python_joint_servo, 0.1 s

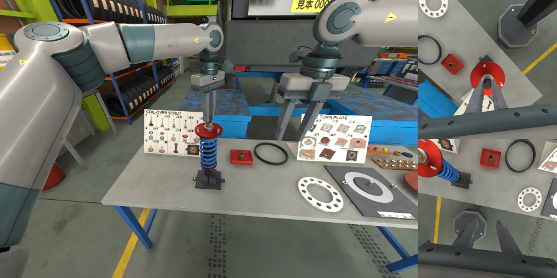R joints 138 46 -111 115 -55 90 64, 479 -236 428, 0 0 -100, -2 -100 0, 50. L joints 118 10 -101 72 -63 93 -69, 650 0 400, 0 0 -100, -77 64 0, 21. Torso joints 681. Base. Head 0 36. Camera 144 -1 662, 81 0 -59, 0 -100 0
right.servo_j([2.401, 0.795, -1.937, 2.000, -0.964, 1.577, 1.118])
right.gripper.move(0.050)
left.servo_j([2.051, 0.166, -1.761, 1.255, -1.095, 1.620, -1.209])
left.gripper.move(0.021)
torso.move(0.681)
base.move(0.000, 0.000, 0.000)
head.move(0.000, 0.627)

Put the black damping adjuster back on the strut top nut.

right.servo_j([2.401, 0.796, -1.937, 2.001, -0.964, 1.577, 1.118])
left.servo_j([2.051, 0.165, -1.761, 1.255, -1.094, 1.621, -1.208])
left.gripper.move(0.050)
